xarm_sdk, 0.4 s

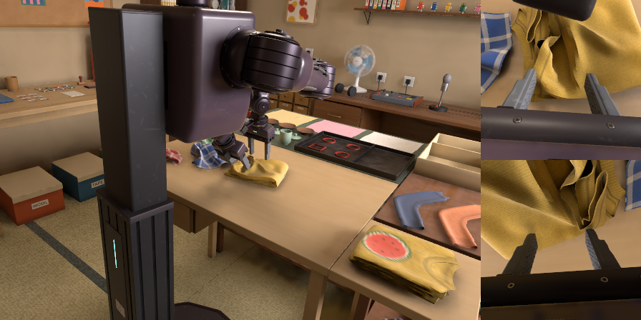R 483 138 837, 20 5 -98, -14 99 2, 60. L 355 119 840, 62 10 -78, 14 -99 -2, 60. Base. Camera -455 -667 1332, 66 64 -39, 71 -70 6
right.set_servo_cartesian([482.6, 137.8, 837.5, 179.0, 11.8, -171.9])
right.set_gripper_position(465)
left.set_servo_cartesian([354.8, 119.0, 839.8, -178.6, -38.7, 7.4])
left.set_gripper_position(467)
base.move(0.0, 0.0, 0.0)

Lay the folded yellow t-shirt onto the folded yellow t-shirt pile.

right.set_servo_cartesian([482.7, 130.0, 838.6, 180.0, 11.7, -171.7])
left.set_servo_cartesian([354.3, 110.8, 841.0, -180.1, -38.8, 8.4])
base.move(0.0, 0.1, 0.0)
